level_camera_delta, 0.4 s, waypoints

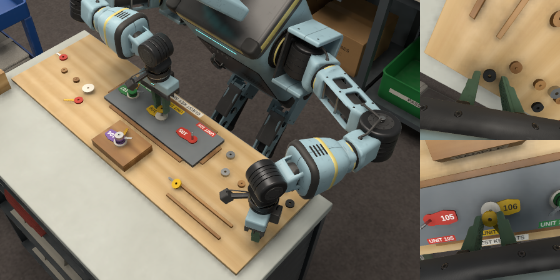R -142 1031 1005, 0 100 -1, -75 1 66, 25. L 117 1061 613, -1 100 1, 36 0 93, 34. Base. Camera 1097, 0 76 65, 100 0 0

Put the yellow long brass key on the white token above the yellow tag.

R500515500501500500490 L499509500500500500500
